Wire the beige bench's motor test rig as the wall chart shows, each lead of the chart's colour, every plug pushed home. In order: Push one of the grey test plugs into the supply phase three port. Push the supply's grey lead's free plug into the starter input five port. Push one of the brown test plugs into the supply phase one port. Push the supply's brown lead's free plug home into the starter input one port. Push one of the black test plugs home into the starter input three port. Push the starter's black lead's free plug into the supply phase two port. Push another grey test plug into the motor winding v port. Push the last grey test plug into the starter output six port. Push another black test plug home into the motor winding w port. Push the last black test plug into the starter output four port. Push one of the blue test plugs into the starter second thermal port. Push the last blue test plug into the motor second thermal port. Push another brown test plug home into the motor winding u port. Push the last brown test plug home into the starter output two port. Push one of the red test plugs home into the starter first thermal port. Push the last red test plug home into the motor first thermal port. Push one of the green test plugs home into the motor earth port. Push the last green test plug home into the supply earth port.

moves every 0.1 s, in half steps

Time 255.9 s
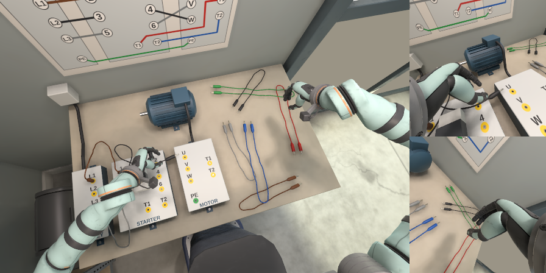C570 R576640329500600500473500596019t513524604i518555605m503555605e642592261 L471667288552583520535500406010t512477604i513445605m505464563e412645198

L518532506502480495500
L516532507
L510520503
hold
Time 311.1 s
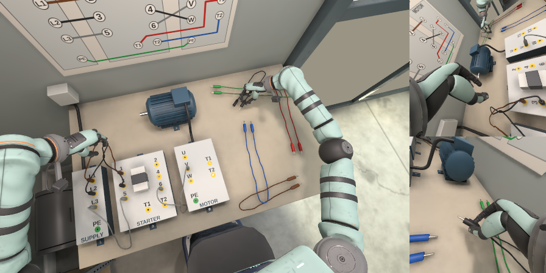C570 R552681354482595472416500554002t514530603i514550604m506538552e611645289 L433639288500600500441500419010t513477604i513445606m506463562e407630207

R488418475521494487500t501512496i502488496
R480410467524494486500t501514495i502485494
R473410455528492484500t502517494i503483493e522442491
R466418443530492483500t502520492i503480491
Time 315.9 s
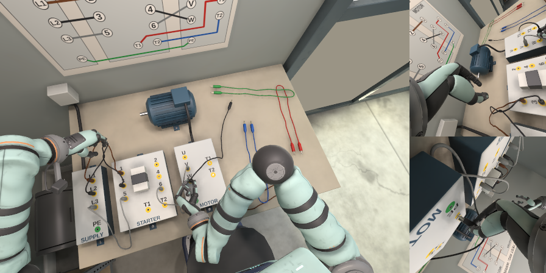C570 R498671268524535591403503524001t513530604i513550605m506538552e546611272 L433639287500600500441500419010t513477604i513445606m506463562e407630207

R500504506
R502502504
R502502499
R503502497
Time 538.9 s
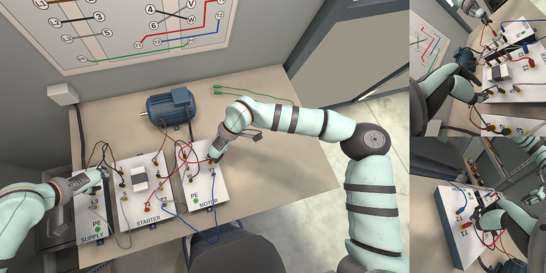C570 R517666290500600501432500427000t529555586i517535554m504534553e597604284 L434652265500600500433500425010t513477604i513445606m506463562e407602177

R504544498497502499500
R504536498
R503528497
R503520497
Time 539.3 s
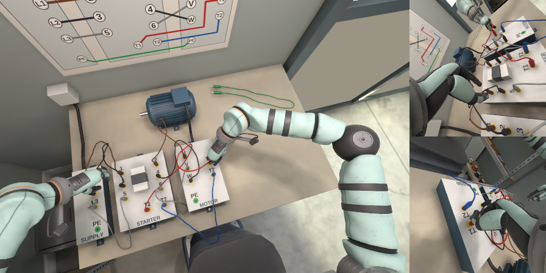C570 R518674289500600499432500427000t529555586i517535554m504534553e596609284 L434652265500600500433500425010t513477604i513445606m506463562e407602177

R502514499
R503512501
R504512500
R504512498m500499500
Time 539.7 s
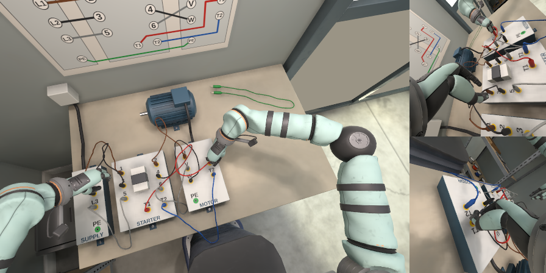C570 R517677290500600499432499427000t529555586i517535554m505534553e596610285 L434652265500600500433500425010t513477604i513445606m506463562e407602177

R504514498
R504516498m500499501
R504520500m500500501
R504518500
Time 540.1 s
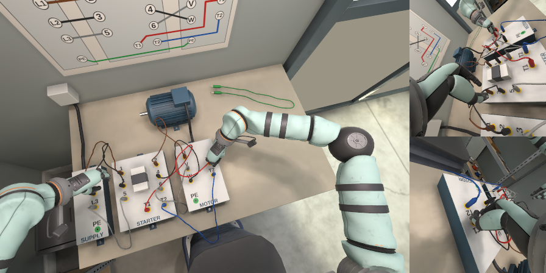C570 R517679289500600499431499427000t529555586i517535553m505533554e596612285 L434652265500600500433500425010t513477604i513445606m506463562e407602177

R506520500
R506520500
hold
Rm499501501
R506520500
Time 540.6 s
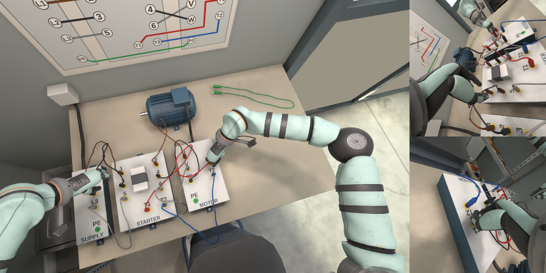C570 R517679289499600499431498427000t529555586i517535553m505534553e596612285 L434652265500600500433500425010t513477604i513445606m506463562e407602177

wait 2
R506502500m499500502
R506484500i501499500
R506458498
R503432497
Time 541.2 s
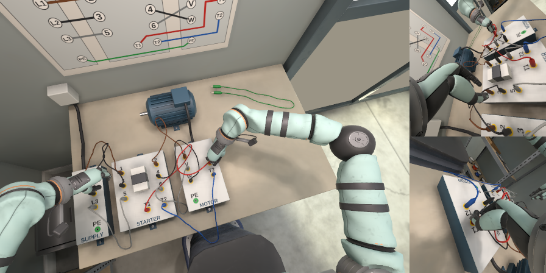C570 R518676290500600499431499427000t529555586i518535554m504534555e597609285 L434652265500600500433500425010t513477604i513445606m506463562e407602177

R502420495
R502428495m500500499
R502458499i499500500
R503486501
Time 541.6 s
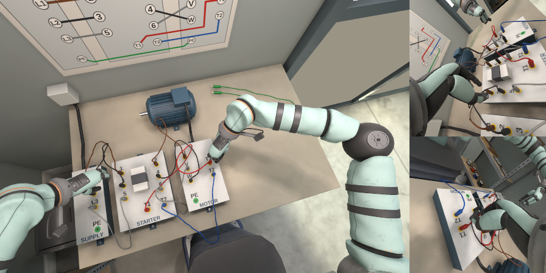C570 R518662289500600500431500427000t529554586i518535553m504534554e598602283 L434651264500600500433500425010t513477604i513445606m506463562e407602177

hold
hold
hold
Rm501500500
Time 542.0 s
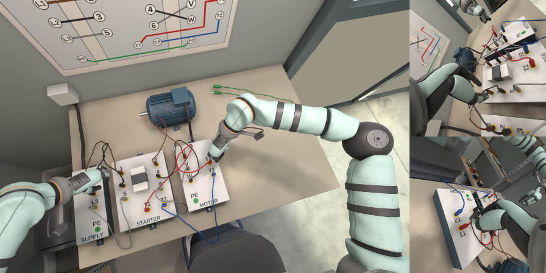C570 R518662290500600499432500427000t529555586i517535553m504534554e598602283 L434652265500600500433500425010t513477604i513445606m506463562e407602177

hold
hold
hold
hold
Rt499499501i500498503
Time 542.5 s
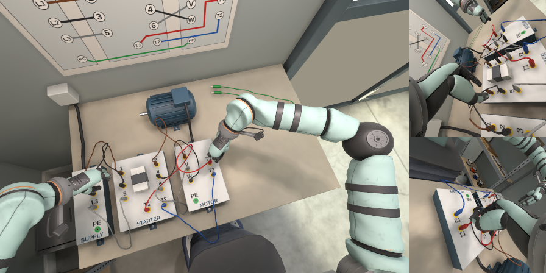C570 R518662290500600499432500427000t529555586i517535553m505534554e598602283 L434652265500600500433500425010t513477604i513445606m506463562e407602177

Rt499488510i500496521m500500501
Rt493465520i500511544m500501504
Rt488449518i499542549m500501505
Rt490448509i497558532m500502506
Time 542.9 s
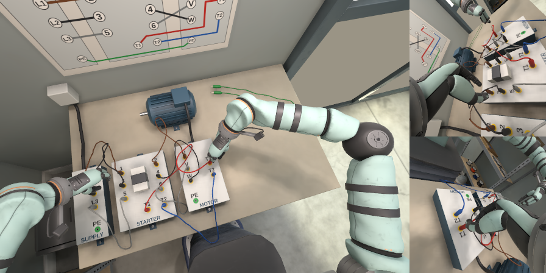C570 R518662290500600499432500427000t525527604i517541595m505534557e598602283 L434652265500600500433500425010t513477604i513445606m506463562e407602177

Rt489464500i497545510m500502505
Rt492480496i496524497
Ri498508498
Rt497496499
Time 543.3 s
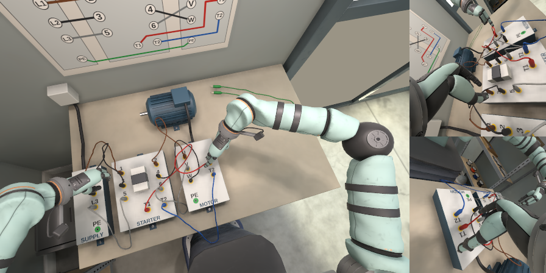C570 R518662290500600499432500427058t514492604i513588604m505536562e598602283 L434652265500600500433500425010t513477604i513445606m506463562e407602177

hold
hold
hold
hold
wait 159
